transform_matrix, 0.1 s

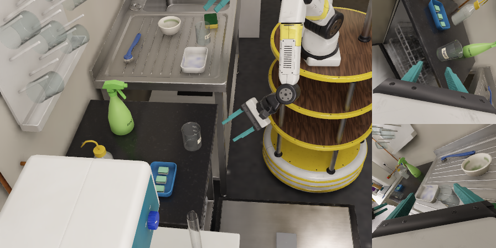R 571 0 1063, 63 64 -43, 52 -76 -38, 110. L 433 649 932, 76 13 -64, 58 -58 58, 65. Camera 333 1723 2091, 17 -68 -72, -98 -15 -9
right matrix: 0.573 0.522 0.632 0.571 -0.014 -0.765 0.644 0.000 0.820 -0.378 -0.431 1.063; gripper: 0.110
left matrix: 0.291 0.579 0.761 0.433 0.806 -0.577 0.131 0.649 0.515 0.575 -0.635 0.932; gripper: 0.065

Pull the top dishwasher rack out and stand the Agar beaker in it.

right matrix: 0.572 0.522 0.632 0.571 -0.014 -0.764 0.645 0.000 0.820 -0.378 -0.430 1.063
left matrix: 0.214 0.620 0.754 0.424 0.882 -0.455 0.124 0.668 0.420 0.639 -0.645 0.882
